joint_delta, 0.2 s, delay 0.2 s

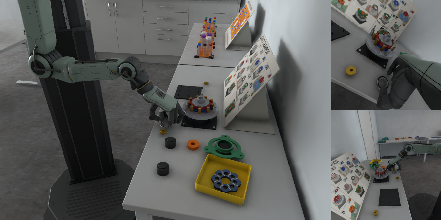R joints -62 -14 111 -2 -61 3, 259 366 17, 0 0 -100, 51 86 0, 29, tips 22 23 129, 22 89 130, 8 53 90, -14 49 80. Torso joints 730. Base. Camera 1046 167 603, -81 20 -54, 25 97 -2

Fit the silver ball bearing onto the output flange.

R499500477497524503501t500500500i500500500m500500500r500500500 B500500500
